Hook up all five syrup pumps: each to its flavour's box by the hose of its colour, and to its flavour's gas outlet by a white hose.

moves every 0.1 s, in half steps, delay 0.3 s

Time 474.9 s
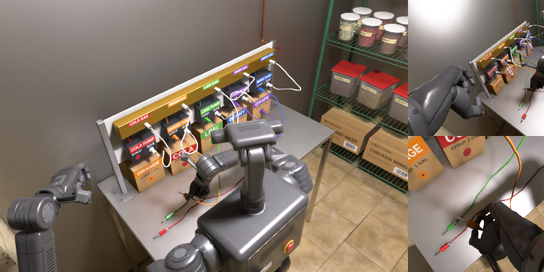C540 R472753446444574463530560574004t518533606i518559608m506545562r490543556l478542551e549728489 L412663390518588544516541410018t517476606i517430608m506456574r490460566l479461560e410694302

R485522508472528510500e526578450
R468528515475526510500e510580442
R442532526483520507500e484556453
R423534537491512504500t501507496i502490495
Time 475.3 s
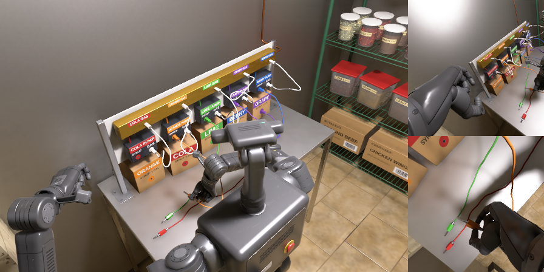C540 R474754446432563462536574557004t518533606i518559608m506545562r490543556l478542551e559735487 L412663390518588544516541410018t517476606i517430608m506456574r490460566l479461560e410694302

R416528545496506503500t501505496i502491496
R421522549t501507496i502490496
R427514550t501509495i502489495
R431510550t501510494i502487493
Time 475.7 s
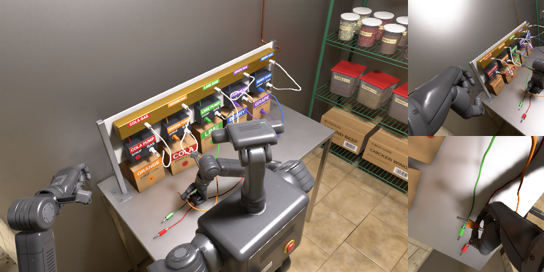C540 R463761451422552465540584537004t518533606i518559608m506545562r490543556l478542551e557747477 L412663390518588544516541410018t517476606i517430608m506456574r490460566l479461560e410693302

R440504550t501512493i502486492
R448502548t501513492i502485491
R458500542t502514492i502484491e470480507
R471498535i500485491
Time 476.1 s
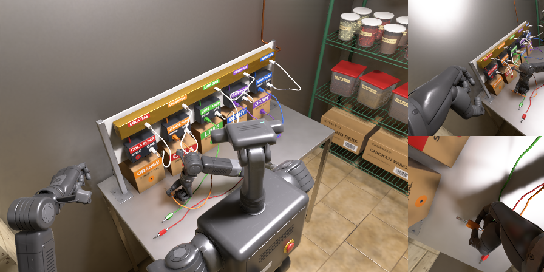C540 R447765461422552465540584537004t518533606i519559608m506545562r490543556l478542551e546746476 L412663390518588544516541410018t517476606i517430608m506456574r490460566l479461560e410693302

R487498520t503512493i500487493
R496498507t502507496i501491496
Rt500506496i501493497
Rt500506496
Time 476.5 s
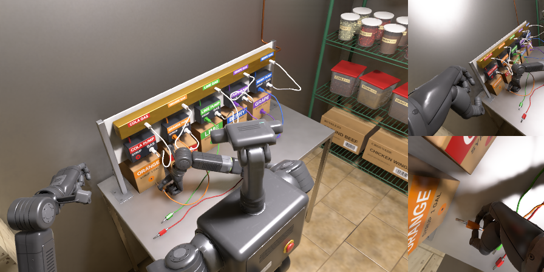C540 R438766469422552465540584537004t517533606i520558608m506545562r490543556l478542551e539742477 L412663390518588543516541410018t517476606i517430608m506456574r490460566l479461560e410694302

hold
hold
hold
hold
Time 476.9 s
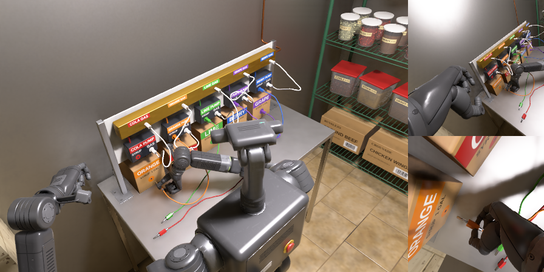C540 R437766470422552465540584537004t518533607i518559608m506545562r490543556l478542551e539742477 L412663390518588544516541410018t517476606i517430608m506456574r490460566l479461560e410693302

R502498501
R495500509
R488500519499498502500
R485500520
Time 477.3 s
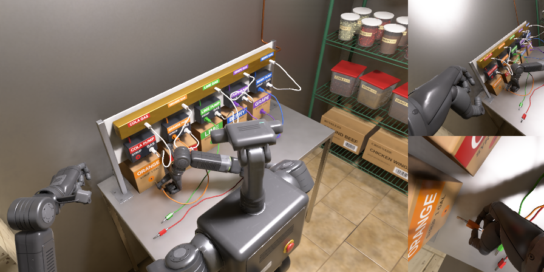C540 R436766470422552465540584537004t518533607i518559608m506545562r490543556l478542551e539742477 L412663390518588544516541410018t517476606i517430608m506456574r490460566l479461560e410693302

R486500518
R491500513500498500500
R495498511
R495498509
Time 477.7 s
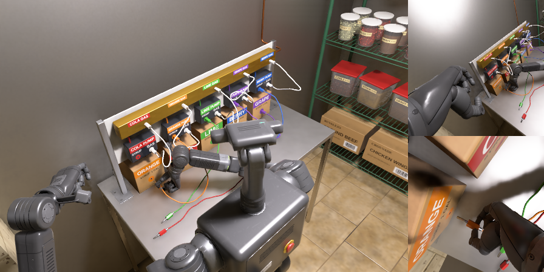C540 R434766473422551464539584537004t518533607i518559608m506545562r490543556l478542551e537741477 L412663390518588544516541410018t517476606i517430608m506456574r490460566l479461560e410693302

R495498509
R496498507
R496498507
R495498506
